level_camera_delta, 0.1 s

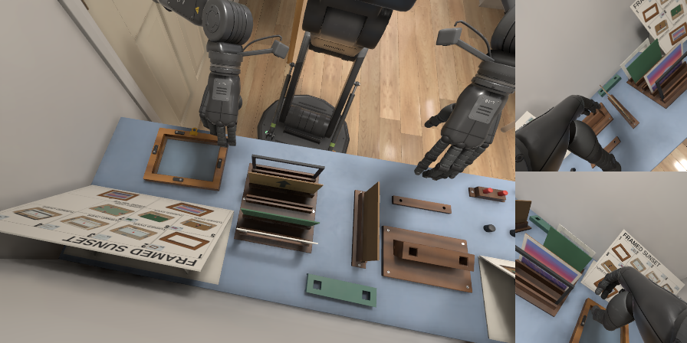R -57 502 280, -2 99 -12, -16 -13 -98, 20, tips 15 31 123, 23 66 125, 6 65 124, -10 40 65, -21 39 59. L 354 454 226, 0 100 0, 35 0 94, 96, tips 15 12 123, 21 -106 124, 4 -106 125, -13 -107 122, -28 -104 102. Base. Camera 1446, 1 94 35, 100 -1 0

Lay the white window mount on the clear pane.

R528499452504500500491t501508498i500496499m500496499r500500497l500500498 L500500499 B500500500
